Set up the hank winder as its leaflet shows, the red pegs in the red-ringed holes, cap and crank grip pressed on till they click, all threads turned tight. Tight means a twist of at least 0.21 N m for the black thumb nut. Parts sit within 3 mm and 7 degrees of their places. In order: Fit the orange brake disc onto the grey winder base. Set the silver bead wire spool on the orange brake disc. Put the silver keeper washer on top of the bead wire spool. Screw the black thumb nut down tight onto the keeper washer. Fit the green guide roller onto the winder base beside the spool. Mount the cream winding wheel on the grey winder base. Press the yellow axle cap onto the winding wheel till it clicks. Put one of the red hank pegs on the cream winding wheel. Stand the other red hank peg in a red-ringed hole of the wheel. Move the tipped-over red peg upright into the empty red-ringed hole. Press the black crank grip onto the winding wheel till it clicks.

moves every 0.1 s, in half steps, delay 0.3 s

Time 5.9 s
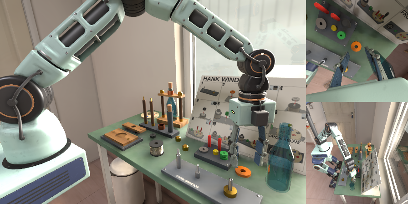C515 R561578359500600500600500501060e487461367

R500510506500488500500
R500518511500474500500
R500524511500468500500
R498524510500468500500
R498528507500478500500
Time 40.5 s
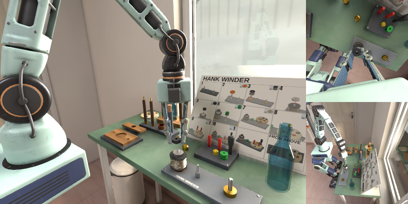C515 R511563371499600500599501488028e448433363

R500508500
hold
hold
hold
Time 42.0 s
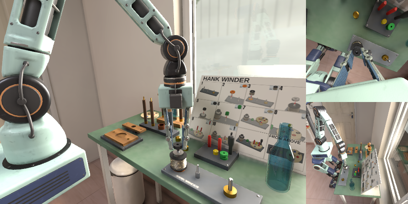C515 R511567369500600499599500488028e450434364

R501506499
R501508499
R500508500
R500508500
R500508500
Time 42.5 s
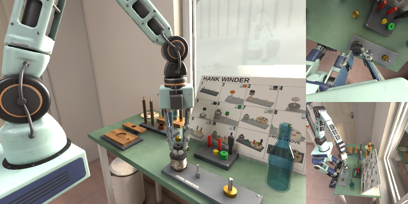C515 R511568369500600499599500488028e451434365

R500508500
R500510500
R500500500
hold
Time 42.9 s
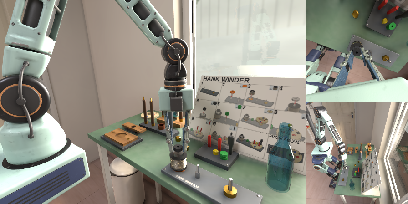C515 R511568369500600500599500488028e452435365

hold
hold
hold
hold
R500500500500546500507
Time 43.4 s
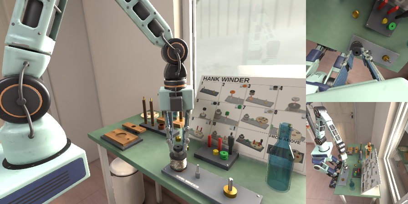C515 R511568369500600500599500488028e452435365

R500500500500592500500
R500500500500610500500
R500500500500608500500
R501500499500610500500
R501500499500610500500
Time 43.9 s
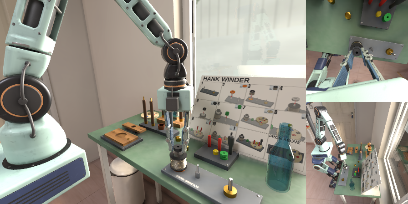C515 R511568369500600500590500455028e451435367

R501500499500612500500
R503500497500610500500e494508534
R503500497500608500500
R501500496499608499500
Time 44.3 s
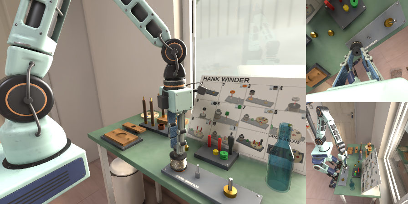C515 R511568369499600500528500404029e450436371

R501502496499612499500
R503502494500612500500
R502502493500610500500e495518547
R502502493497610500500
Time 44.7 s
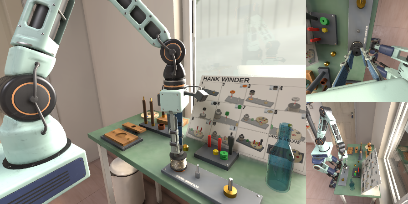C515 R511568370500600500449500414029e449437378

R502502493497612500500
R500502492497610500500
R499502493499610501500
R499502493499612501500
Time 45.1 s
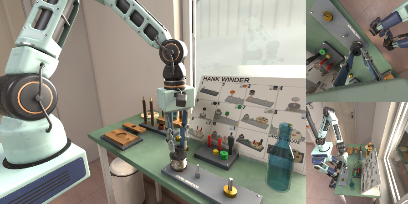C515 R511568370500600501402500480029e448441387

R499502493499610501500
R499502493497602503500e498542555
R497502494497564503500
R497502494497524500500
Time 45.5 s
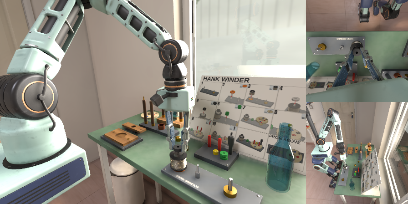C515 R512568370500600501419500559029e446447397

hold
hold
R500500500500500500500
hold
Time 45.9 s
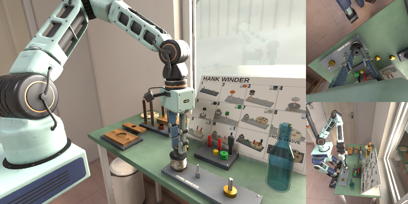C515 R512568370500600501457500590028e446452404

hold
hold
R500500500500500500510
hold
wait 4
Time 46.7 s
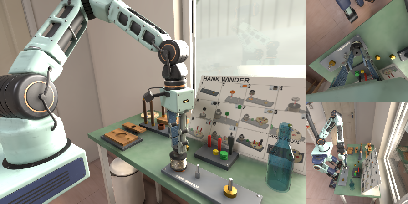C515 R512568370501600500458500591028e446452405

R500500500500496500500
R497500497499460501500
R496502493499416501500
R497500494499392501500
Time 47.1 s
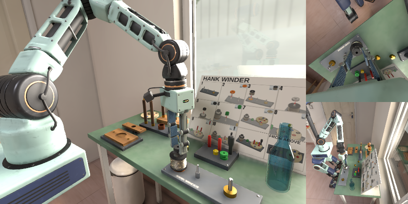C515 R512568370501600500458500591039e446452405

R499500499500388500500
R500500503500386500500
R500498500500390500500
R500498500500386500500
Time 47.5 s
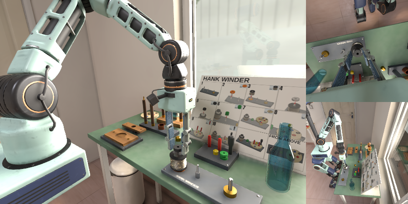C515 R511569369500600500418500558039e447447398

R500500500500388500500
R500500500500388500500
R500498500500388500500e505486465
R500498500500388500500
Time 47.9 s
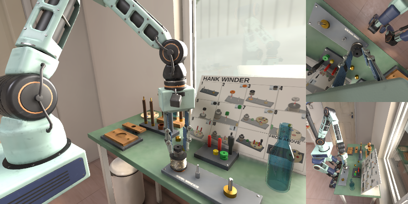C515 R511569369500600500403500476039e448441386

R499500501500390500500
R500500500500388500500
R500500500500386500500
R500500500500388500500
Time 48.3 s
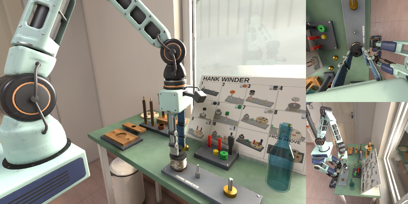C515 R511568369500600500454500411039e449437378

R500500500500388500500
R500500500500388500500
R501500501500388500500
R500500500499388499500
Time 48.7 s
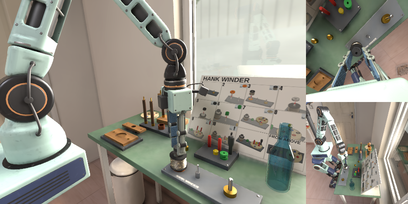C515 R511569369500600500536500407039e450435371

R500500500499388499500
R500500500500388500500
R500500500500386500500e503498486
R500498500500386500500
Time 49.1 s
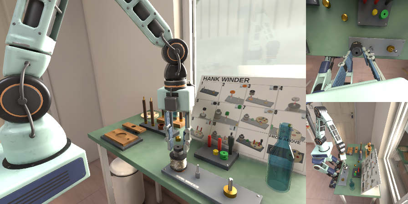C515 R511569369500600500594500465039e452435365

R499498501500388500500
R500500500500388500500
R500500500500392500487
R500500500500426500500
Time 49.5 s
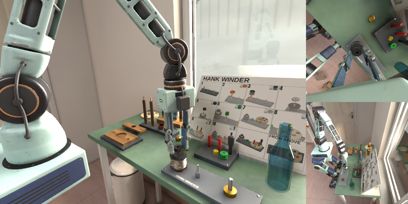C515 R511569369500600500588500547039e452434362

R500500500500470500500
hold
R499500499500504500500
R499500499500540500500
